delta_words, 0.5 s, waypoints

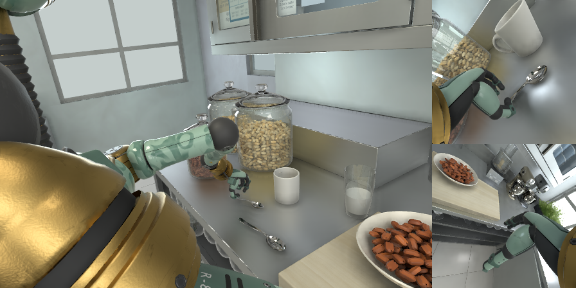R 10 191 84, 0 100 0, 100 0 -7, 81, tips 13 -10 103, 18 89 104, 3 90 105. L 32 483 808, 4 100 5, -69 7 -72, 12, tips 14 -22 90, 14 -56 92, 5 -36 62. Camera 504, -4 34 94, 99 11 0

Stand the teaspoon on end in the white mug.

R right 1 down 1 near 1 L down 2 tipaway 0t500500500i499500500m500500500
